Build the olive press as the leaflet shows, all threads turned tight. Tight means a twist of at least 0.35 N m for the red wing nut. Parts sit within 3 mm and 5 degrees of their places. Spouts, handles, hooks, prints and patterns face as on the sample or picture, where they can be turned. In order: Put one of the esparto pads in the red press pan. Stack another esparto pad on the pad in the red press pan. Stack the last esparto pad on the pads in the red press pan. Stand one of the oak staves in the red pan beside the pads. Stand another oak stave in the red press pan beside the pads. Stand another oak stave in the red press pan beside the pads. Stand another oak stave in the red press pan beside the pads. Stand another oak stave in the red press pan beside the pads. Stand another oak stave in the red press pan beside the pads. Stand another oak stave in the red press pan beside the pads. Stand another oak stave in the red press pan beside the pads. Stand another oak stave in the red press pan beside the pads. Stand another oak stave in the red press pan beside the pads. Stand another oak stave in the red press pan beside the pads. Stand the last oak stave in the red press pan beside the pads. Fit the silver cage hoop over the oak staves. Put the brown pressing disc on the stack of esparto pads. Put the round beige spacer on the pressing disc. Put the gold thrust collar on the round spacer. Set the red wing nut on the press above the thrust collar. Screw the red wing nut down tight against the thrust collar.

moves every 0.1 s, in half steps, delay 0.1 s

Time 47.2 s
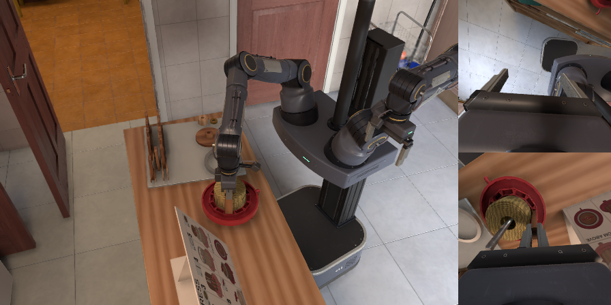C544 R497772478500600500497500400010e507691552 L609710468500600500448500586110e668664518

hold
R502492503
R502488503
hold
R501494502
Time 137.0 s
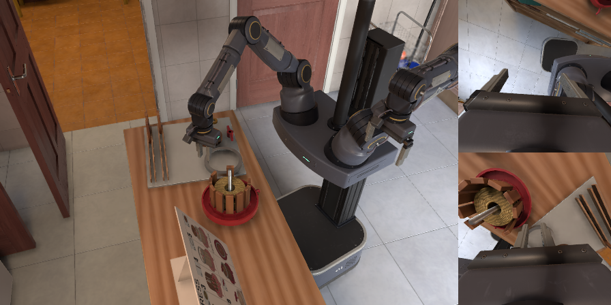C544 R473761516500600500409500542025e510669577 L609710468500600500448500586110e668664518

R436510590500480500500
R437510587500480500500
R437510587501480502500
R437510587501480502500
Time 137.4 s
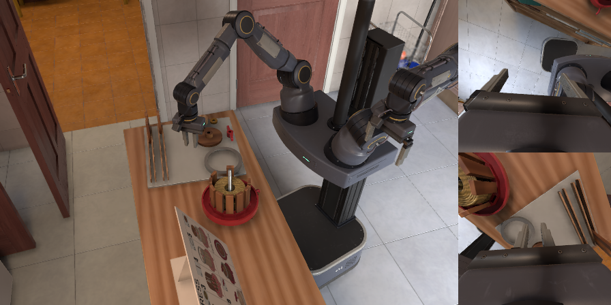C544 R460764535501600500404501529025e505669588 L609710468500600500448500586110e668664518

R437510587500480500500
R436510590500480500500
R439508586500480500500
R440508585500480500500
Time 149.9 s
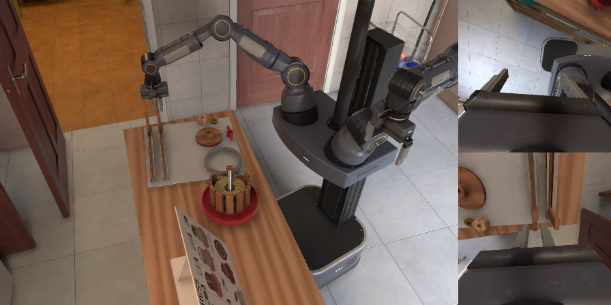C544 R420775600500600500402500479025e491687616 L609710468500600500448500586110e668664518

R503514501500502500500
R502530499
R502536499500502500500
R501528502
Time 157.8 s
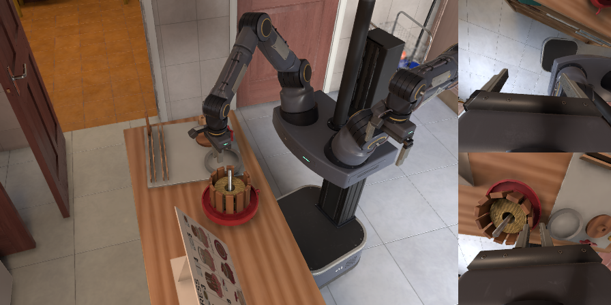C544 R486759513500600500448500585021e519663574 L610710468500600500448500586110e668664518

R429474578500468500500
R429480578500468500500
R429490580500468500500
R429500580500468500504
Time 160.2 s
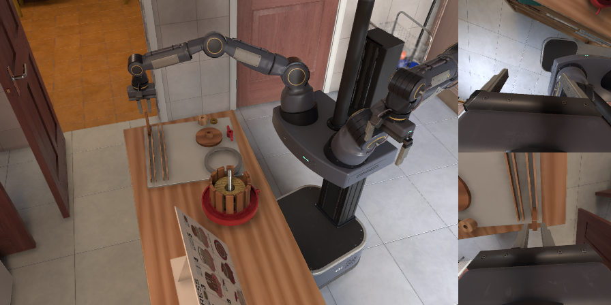C544 R408775598500600500402500480025e483701610 L609710468500600500448500586110e668664518

hold
R502498499
R503498498
hold
hold
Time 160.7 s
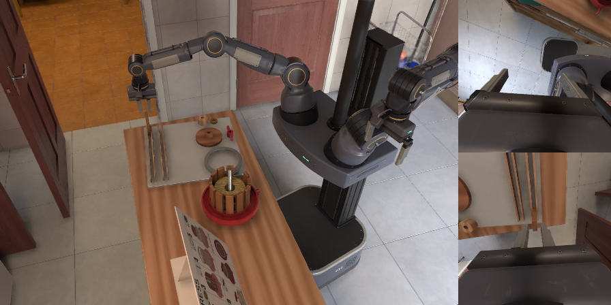C544 R408775598500600501402500480025e484701609 L609710468500600500448500586110e668664518

hold
R502514499498500501500
R500530500
R501534502499502498500
R501528502500502500500
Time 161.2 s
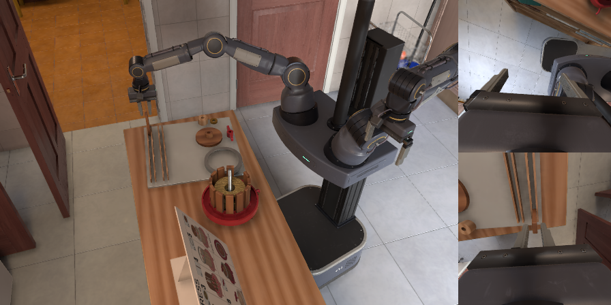C544 R408778598500600500402500480025e483702610 L609710468500600500448500586110e668664518

R503518501
R503508501
hold
hold
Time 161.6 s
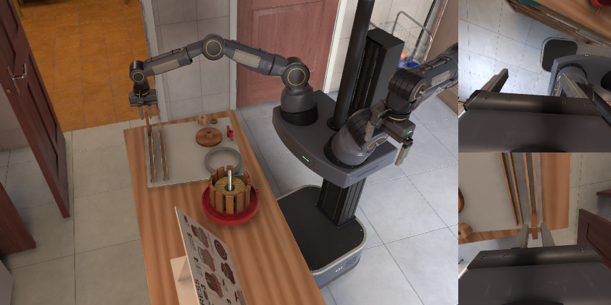C544 R408783598500600500402500481025e482704610 L609710468500600500448500586110e668664518

R501498502500500500475
hold
hold
hold
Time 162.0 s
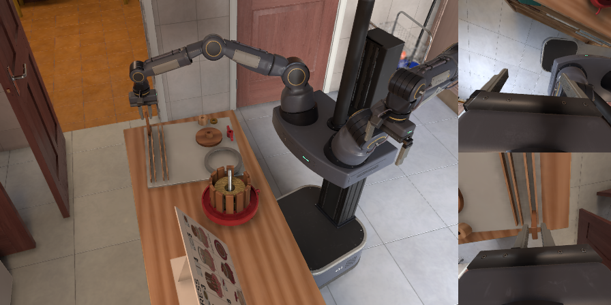C544 R408783598500600500402500481025e482704610 L609710468500600500448500586110e668664518

hold
hold
hold
hold
R503470501
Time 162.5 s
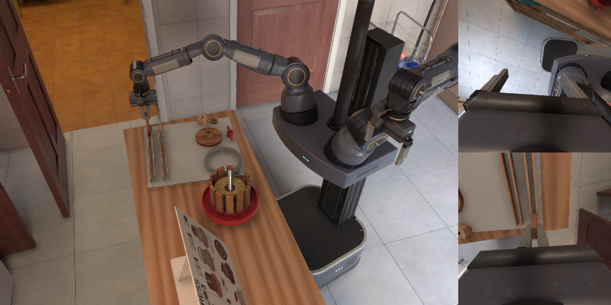C544 R408783598500600500402500481010e482704610 L609710468500600500448500586110e668664518

R503442498
R507428496
R516436488500496500500
R546456467500490500500
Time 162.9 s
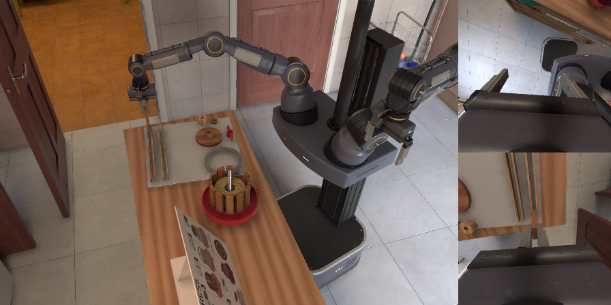C544 R408774598500600500402500481010e484699610 L609710468500600500448500586110e668664518

R575482445500484500500
R589494435500480500500
R590496432499480498500
R591496429499478498500
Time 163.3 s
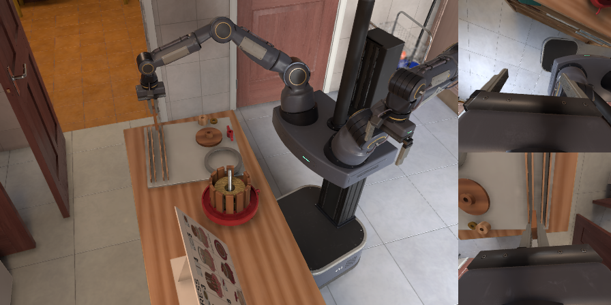C544 R421768588499600500404499471010e492684610 L609710468500600500448500586110e668664518

R592498431500478500500
R591496434500480500500
R591496434499480498500
R588496433499480498500
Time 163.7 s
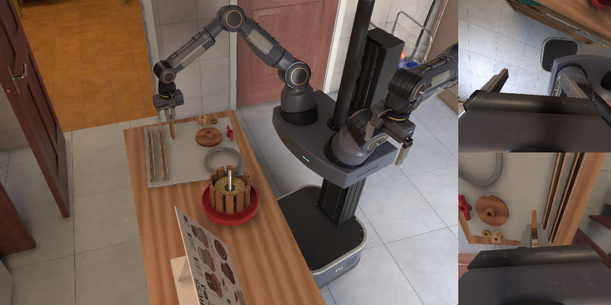C544 R440768572499600500410499456010e500673608 L609710468500600500448500586110e668664518

R592498431500480500500
R589498435500480500500
R591496434499480498500
R590496432499478498500
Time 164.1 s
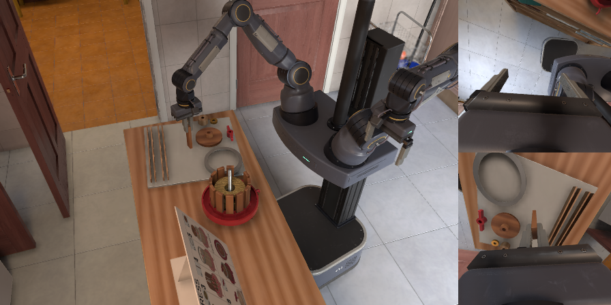C544 R459768558500600500417499444010e506667605 L609710468500600500448500586110e668664518

R590498432500478500500
R588498433500480500500
R588498433500480500500
R587498434500480500500
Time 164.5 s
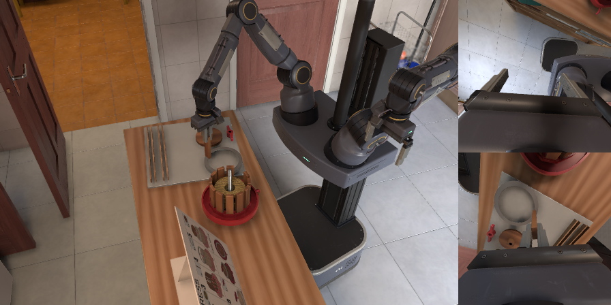C544 R478767543500600500427500431010e510664599 L609710468500600500448500586110e668664518

R590500432499480498500
R589500435499480498500
R587498434500480500500
R577502433500482500500
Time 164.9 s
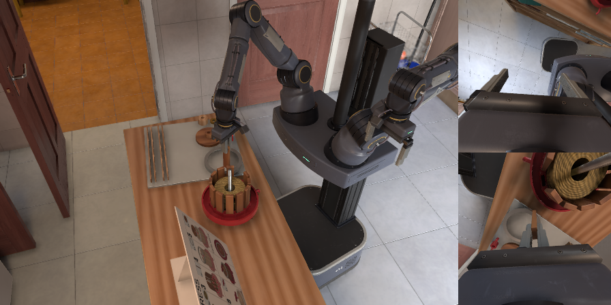C544 R497768528500600500438500421010e512663590 L609710468500600500448500586110e668664518

R558506432500484500500
R524510442499490498500
R497512455
R490508475
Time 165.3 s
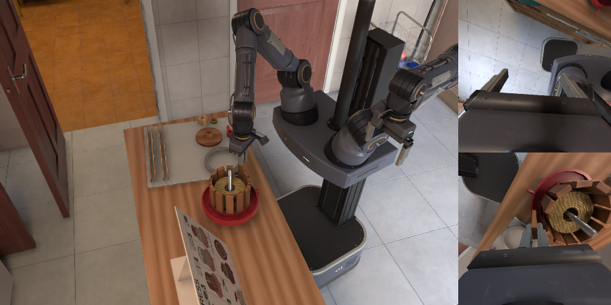C544 R509769514500600500448500415010e513666578 L610710468500600500448500586110e668664518

hold
hold
hold
hold
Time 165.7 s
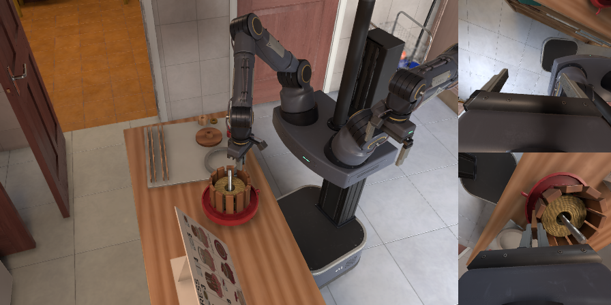C544 R507770510501600500448500415010e512668575 L609710468500600500448500586110e668664518

hold
hold
R500498504
hold
R499500503
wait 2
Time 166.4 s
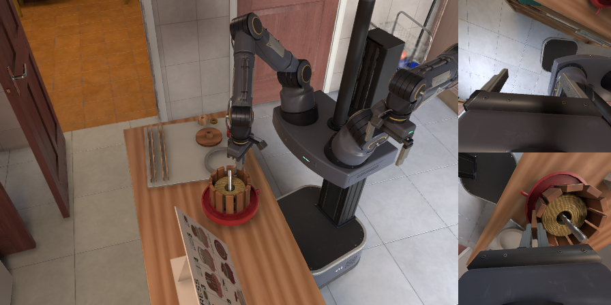C544 R507770511501600500448500415010e512668576 L609710468500600500448500586110e668664518

R500498500
R498500497
R497502495
R498504497
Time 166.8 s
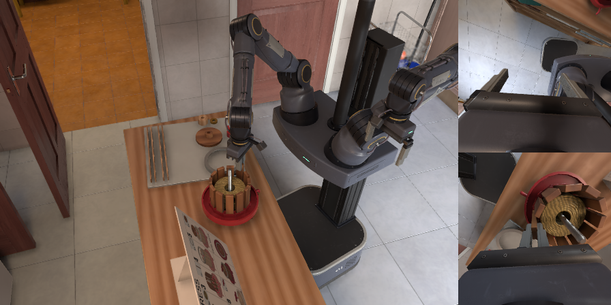C544 R507770510501600500448500415010e512668575 L609710468500600500448500586110e668664518

R500506500
R501508502
R501510502
R501510502
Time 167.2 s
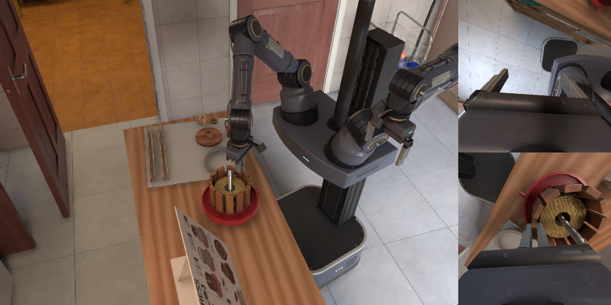C544 R506772509501600500448500415010e511669574 L609710468500600500448500586110e668664518

R501510502
R501510502e492506498
R501510502e492506498
R501508502e496506498
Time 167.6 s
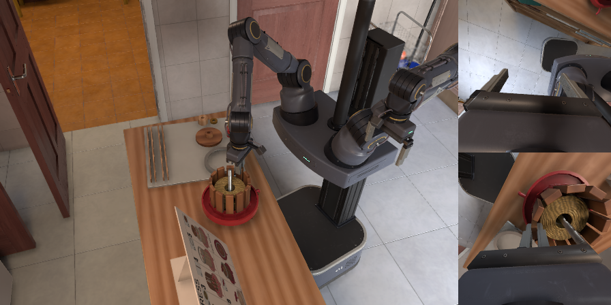C544 R506775509501600500448500415010e510670573 L609710468500600500448500586110e668664518

R501508502e498504497
Re499502498
hold
hold
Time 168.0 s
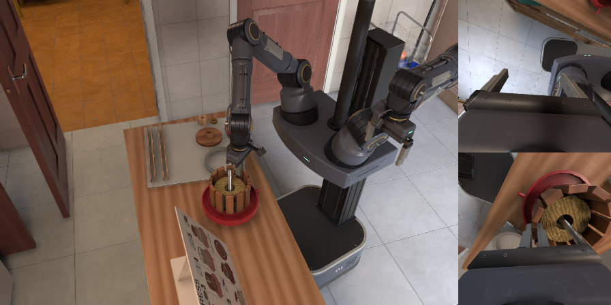C544 R506776509501600500448500415010e510671572 L609710468500600500448500586110e668664518

R502498503500500500511
hold
hold
hold
hold
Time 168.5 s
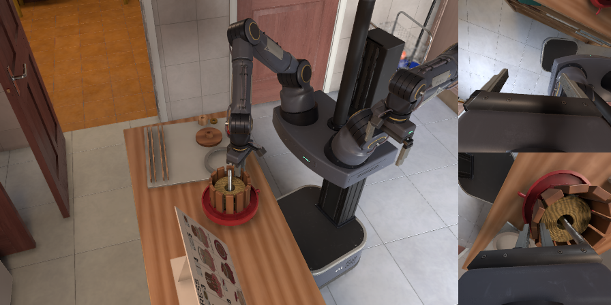C544 R507776509501600500448500415021e510671573 L609710468500600500448500586110e668664518

R499482503
R499456503
R498428504
R495408507
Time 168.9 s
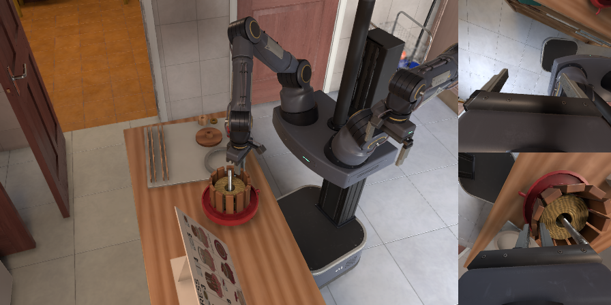C544 R506772509501600500448500415021e511670574 L609710468500600500448500586110e668664518

R482418522
R462446543500500500508
R452492553500502500500
R453540555
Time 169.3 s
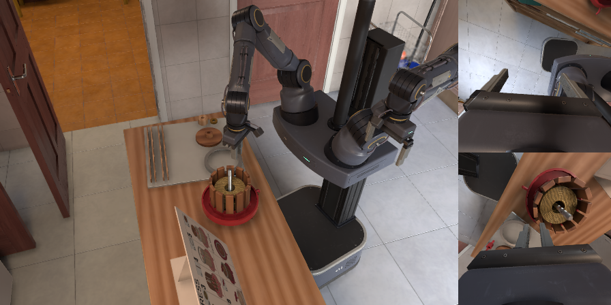C544 R502756514500600500448500415021e513664584 L610710468500600500448500586110e668664518

R460574546
R464588542501502502500
R466590538
R468588537500502500500
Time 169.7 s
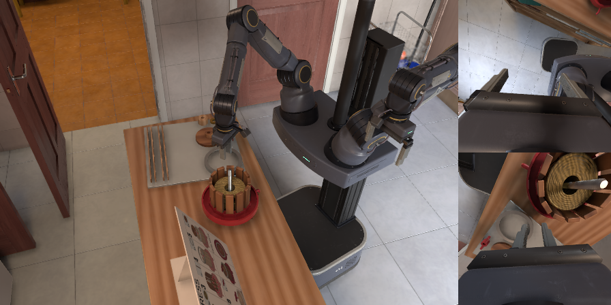C544 R493769524500600500447500415029e508667587 L609710468500600500448500586110e668664518

R466586538
R464582542
R464566542498502501500
R466544538
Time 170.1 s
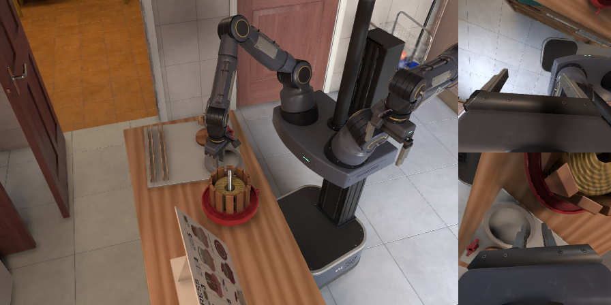C544 R486788532501600500446501416029e501675586 L609710468500600500448500586110e668664518

R478522526
R491506512501500502500
hold
hold
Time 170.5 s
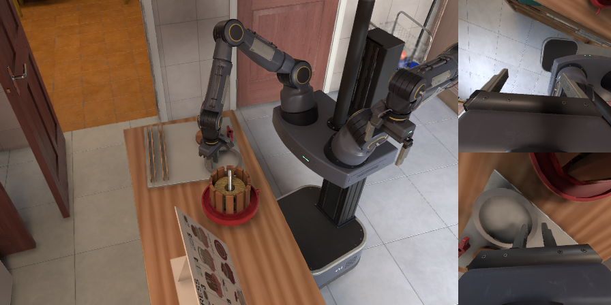C544 R480794537500600500445500416029e498678587 L609710468500600500448500586110e668664518

hold
R501502502
R503516501
R502530499
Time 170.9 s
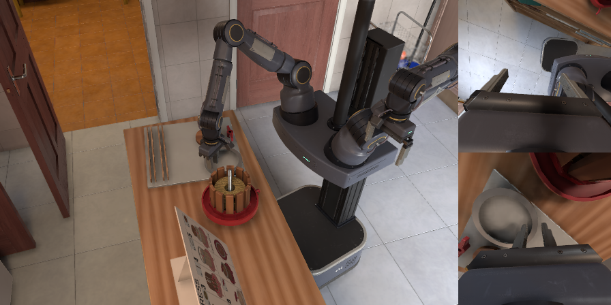C544 R480795537500600500445500416029e498678587 L609710468500600500448500586110e668664518

R502534499
R503530501
R503518501
R503508501
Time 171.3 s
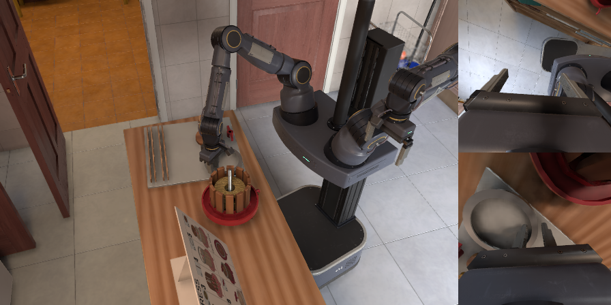C544 R481802537500600500445500416029e496682584 L609710468500600500448500586110e668664518

hold
hold
R501498502500500500471
hold
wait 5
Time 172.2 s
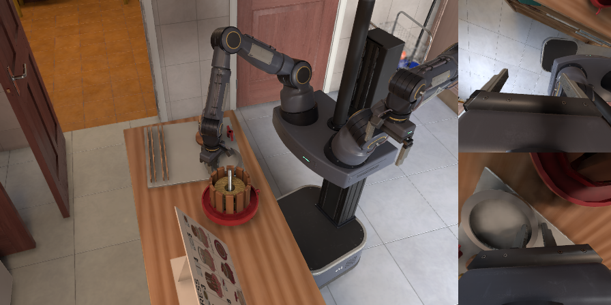C544 R481802537500600500445500416029e495682583 L609710468500600500448500586110e668664518

hold
hold
hold
R501468497
R502434492
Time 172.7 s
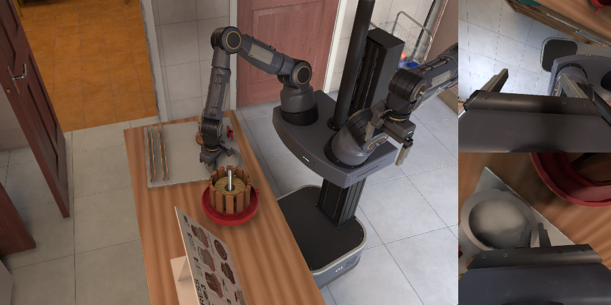C544 R481802537500600500445500416015e495682583 L609710468500600500448500586110e668664518

R505410476
R508398461
R507396452
R508396449
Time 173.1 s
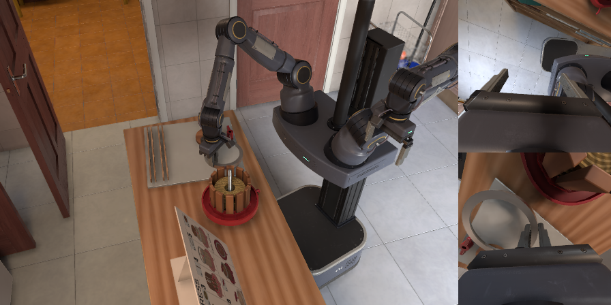C544 R481786532500600500445500416015e501674587 L609710468500600500448500586110e668664518

R508400449
R509398447
R509404444
R511410436
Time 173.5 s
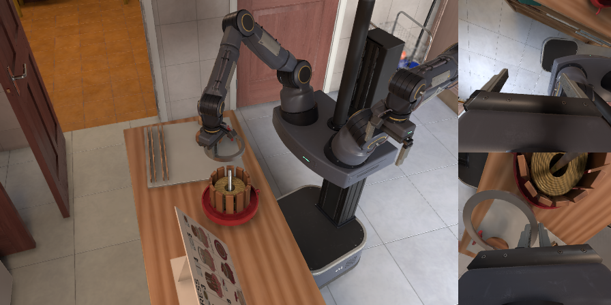C544 R483764520500600500445500416015e506669586 L609710468500600500448500586110e668664518

R511428420
R513452407
R515482397
R514514400
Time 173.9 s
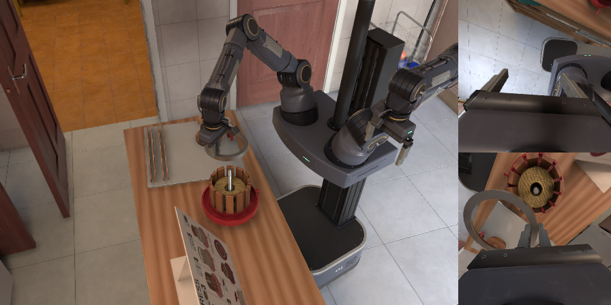C544 R485749503500600500445500416015e509671575 L609710468500600500448500586110e668664518

R513546407
R510568425
R505570453
R504558479
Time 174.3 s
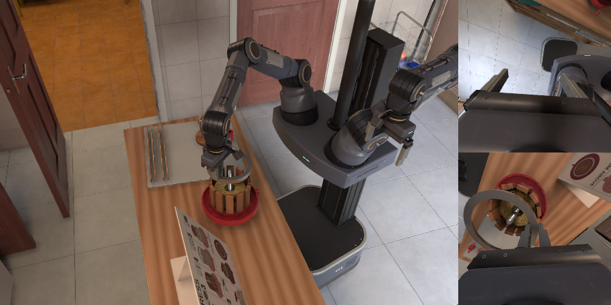C544 R487757483500600500445500416015e510683557 L609710467500600500448500586110e668664518

R501534497
R499512503
hold
hold
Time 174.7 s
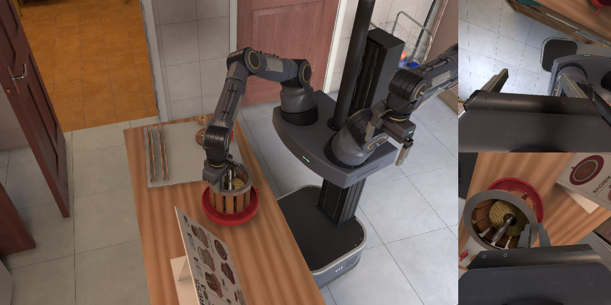C544 R488766480500600500445500416015e509687553 L609710468500600500448500586110e668664518

R502498503502500499500
R502500503505500497500
R501504502507500496500
R500508500507500496500
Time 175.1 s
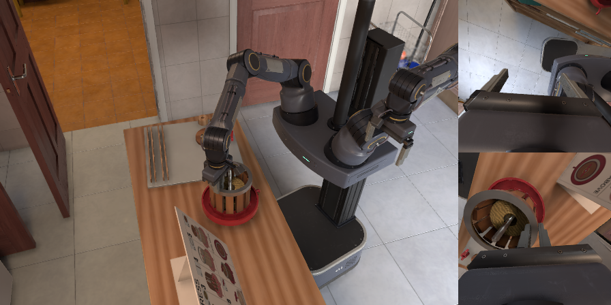C544 R488766480501600502445502416015e510688552 L610710468500600500448500586110e668664518

R501508502505500497500
R502504503
R502504503
R500506504
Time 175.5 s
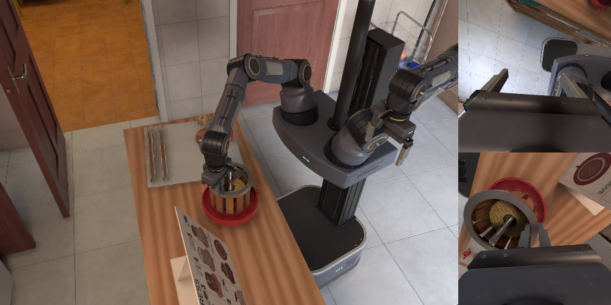C544 R488768480502600504445505416015e510691550 L609710468500600500448500586110e668664518

R500506504
R502504503501500497500
R502504503
R499504503
